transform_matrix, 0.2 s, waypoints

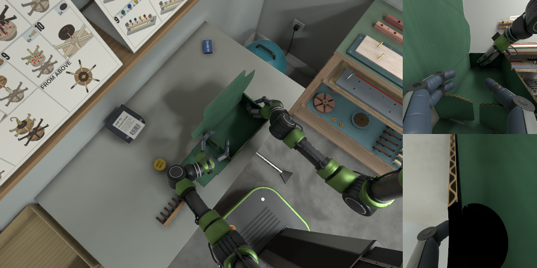R 533 -258 39, 70 12 -70, -13 99 4, 3, tips 0 -13 142, 12 8 143, -12 7 146. L 509 -38 81, 34 -93 -11, -93 -33 -14, 52, tips 0 35 146, 12 -34 146, -12 -34 147. Base. Camera 328 210 1159, 22 -18 -96, -66 -75 -1
right matrix: -0.702 -0.134 0.699 0.533 -0.069 0.990 0.121 -0.258 -0.709 0.036 -0.705 0.039; gripper: 0.003; thumb: 0.000 -0.013 0.142; index: 0.012 0.008 0.143; middle: -0.012 0.007 0.146
left matrix: -0.096 -0.934 0.344 0.509 -0.153 -0.328 -0.932 -0.038 0.984 -0.142 -0.112 0.081; gripper: 0.052; thumb: 0.000 0.035 0.146; index: 0.012 -0.034 0.146; middle: -0.012 -0.034 0.147
base: 0.000 0.000 0.000

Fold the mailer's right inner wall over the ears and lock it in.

right matrix: -0.668 -0.092 0.739 0.534 -0.065 0.996 0.065 -0.257 -0.742 -0.005 -0.671 0.031; gripper: 0.000; thumb: 0.000 0.007 0.131; index: 0.012 0.002 0.141; middle: -0.012 -0.016 0.133
left matrix: -0.087 -0.935 0.345 0.504 -0.143 -0.331 -0.933 -0.038 0.986 -0.131 -0.105 0.071; gripper: 0.054; thumb: 0.000 0.038 0.145; index: 0.012 -0.033 0.147; middle: -0.012 -0.032 0.147
